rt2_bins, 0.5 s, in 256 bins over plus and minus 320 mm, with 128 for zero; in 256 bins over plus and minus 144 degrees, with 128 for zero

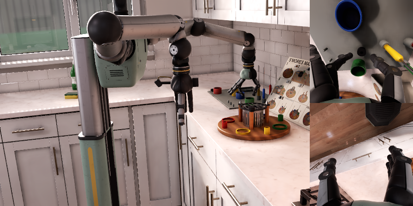R 338 -358 193, 0 0 -100, 0 100 0, 126, tips 0 -75 145, 23 74 147, 0 74 147, -23 74 147. L 634 475 56, -1 0 -100, 99 11 -1, 43, tips 0 31 145, 23 -103 129, 0 -29 147, -23 -102 129. Base. Camera 455 -1612 573, -16 95 -26, 99 15 -7

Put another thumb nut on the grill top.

0 128 128 128 128 128 128 0 128 128 128 128 128 128 128 128 128 128 128 128 128 128 122 128 128 128 169 128 128 128 128 128 128 128 128 128 128 128 128 128 128 128
